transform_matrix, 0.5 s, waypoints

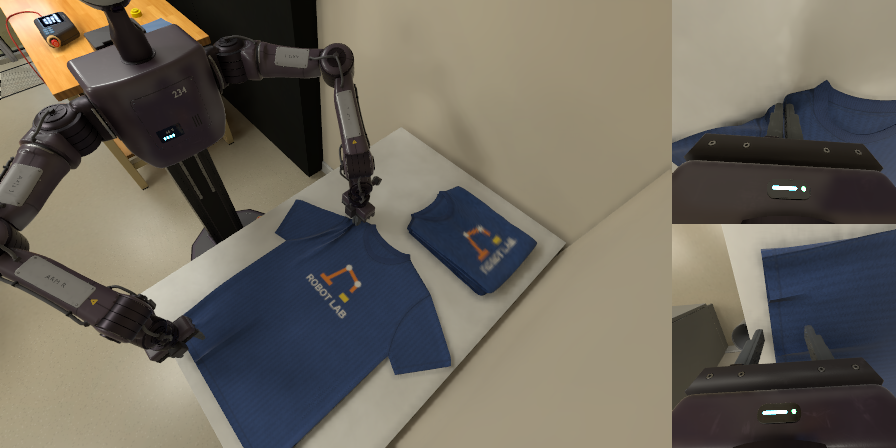R 529 -316 34, 0 9 -100, -1 100 9, 58. L 528 316 14, 0 0 -100, 100 -1 0, 3. Base. Camera 933 -138 942, -40 36 -84, 66 75 0
right matrix: -1.000 -0.009 -0.001 0.529 -0.009 0.996 0.087 -0.316 0.000 0.087 -0.996 0.034; gripper: 0.058
left matrix: 0.006 1.000 0.005 0.528 1.000 -0.006 0.003 0.316 0.003 0.005 -1.000 0.014; gripper: 0.003
base: 0.000 0.000 0.000

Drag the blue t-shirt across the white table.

right matrix: -1.000 0.001 0.003 0.535 0.002 0.996 0.085 -0.317 -0.003 0.085 -0.996 0.012
left matrix: 0.005 1.000 0.000 0.527 1.000 -0.005 0.003 0.317 0.003 0.000 -1.000 0.012; gripper: 0.001
